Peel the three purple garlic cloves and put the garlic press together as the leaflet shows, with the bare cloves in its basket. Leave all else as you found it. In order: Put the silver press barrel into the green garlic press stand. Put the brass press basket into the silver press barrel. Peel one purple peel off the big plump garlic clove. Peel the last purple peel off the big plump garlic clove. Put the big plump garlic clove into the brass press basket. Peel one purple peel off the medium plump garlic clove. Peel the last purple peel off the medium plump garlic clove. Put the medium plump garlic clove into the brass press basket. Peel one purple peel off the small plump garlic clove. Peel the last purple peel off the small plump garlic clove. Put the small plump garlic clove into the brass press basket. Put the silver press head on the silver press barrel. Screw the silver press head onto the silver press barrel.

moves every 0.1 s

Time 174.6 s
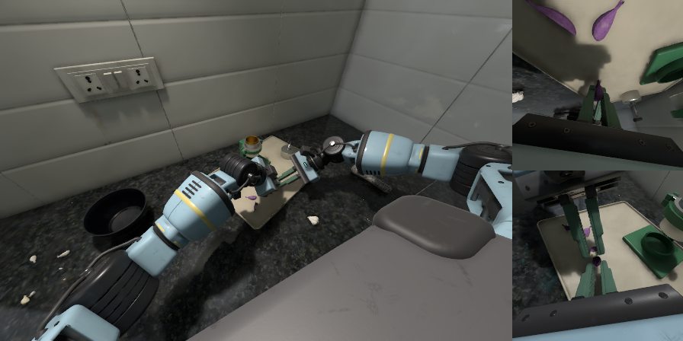C544 R524620356422561488463470588012e618560312 L518615353550573546463470588014e447582265 E473545

R507501483
R509502480
R508502483500500500510
R505502490 L500502502500502497500
L499505503501503494500
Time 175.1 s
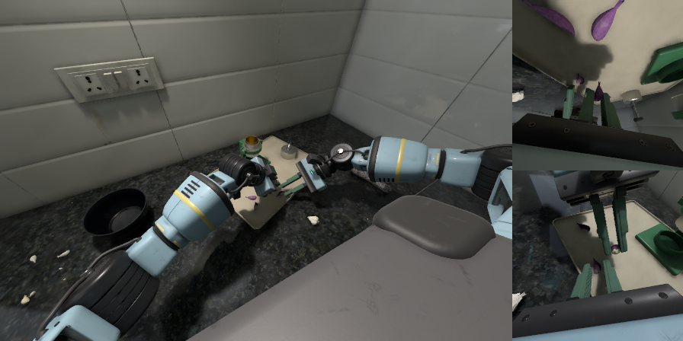C544 R527621348422561488463470588022e623558308 L518615354553572545464471589014e447582265 E473545

R499500499499499500500 L497507505502505492500
R501499500 L497508505502506491500
R508493503 L498506504501505491500
R514486507499499501494 L498504503503504494500
R513480517496496504500 L499502501510509502500
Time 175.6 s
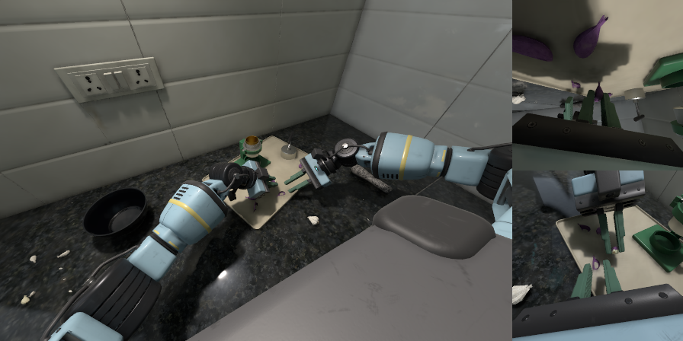C544 R531616350421560485461472588016e624556307 L517619356566561543469470590014e447586263 E473545

R508478526493493506492 L500501500518516510500
R503481525493493506500 L500500501525524517500
R501486518493496504500 L499501501531529520500
R501492509486504499500 L500500500534531521500
R500497503477512494500 L500500499535531522500
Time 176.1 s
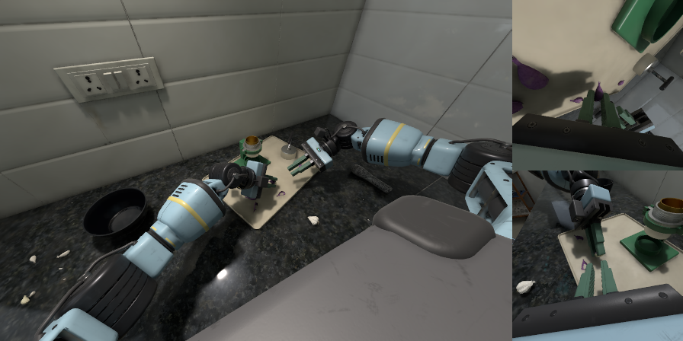C544 R533609360419551472461488591013e617559313 L517619356566562542528427563014e446584264 E473545

R500500500468520490500 L500500499535531522500
R500501500461525487500 L500500500535532521500
R500500500458526486500e500492501 L500500500535532521500
R500500500458527486500 L500500500535532522500
R500500500458527486500 L500500500536531522500
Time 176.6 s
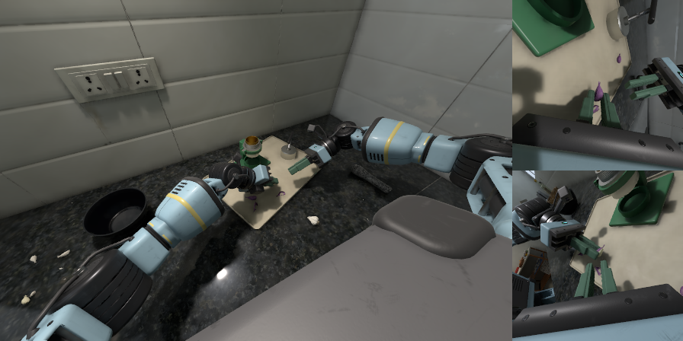C544 R533609360419551472510559580013e617557314 L517619356566562542573435481014e444581265 E473545

R501501500459526486500 L500500500535531521500
R501500501466521489500 L500500500535531521500
R499500500476515492500 L500500500535532522500
R495503498487508495500 L500500500535532522500
R491505497 L500500500534530521500
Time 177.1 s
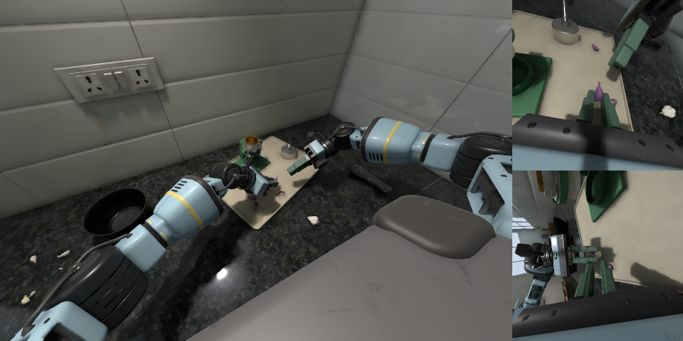C544 R532609359419551472539583539013e616556314 L517619356566562542559491420014e443580266 E473545

R490507496 L500501500527524516500
R490506496500500500500 L500500500520518512500
R494503498 L500500500511510507500
hold
hold
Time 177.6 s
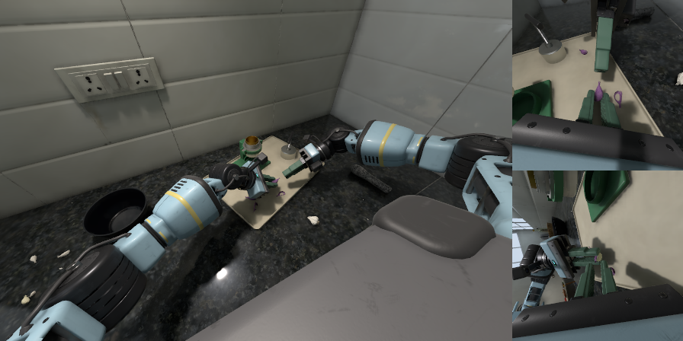C544 R528612358419551472540583539013e615557315 L517619356566561543533527410014e442579266 E473545

hold
R498502500501501496500 L501501500497498504500
R496504499503501492500 L502503501495496508500
R495504498503501490500 L502503501495495509500
R495504498502501491500 L502503501496495508500
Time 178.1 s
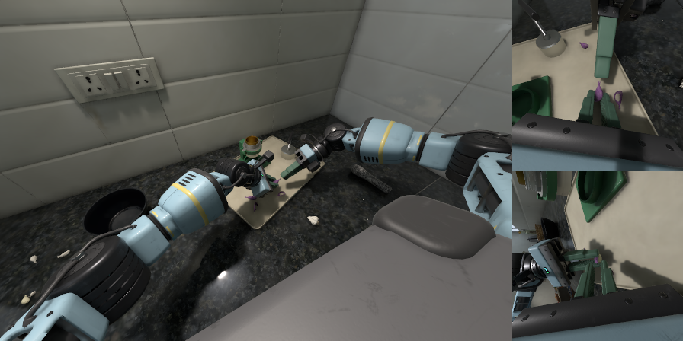C544 R526613358425561475549577541013e615556315 L518620356557571542535525410014e445575268 E473545

R497501499501500495500 L501502501
L500501500499499502500
hold
hold
R497502500
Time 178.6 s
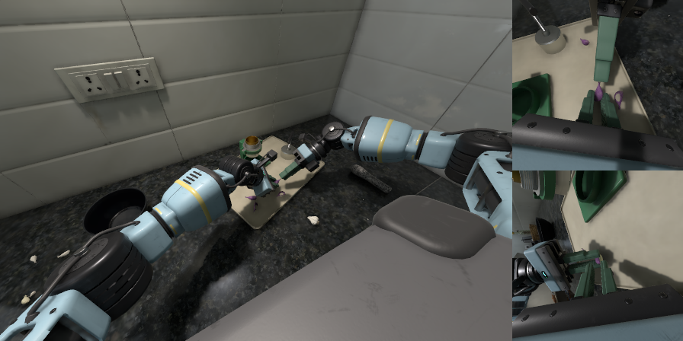C544 R526614357427563475551575541013e614555316 L518620356554573542536525410014e446574269 E473545

R494504499
R494505499
R495504499
R496503499
R497502498
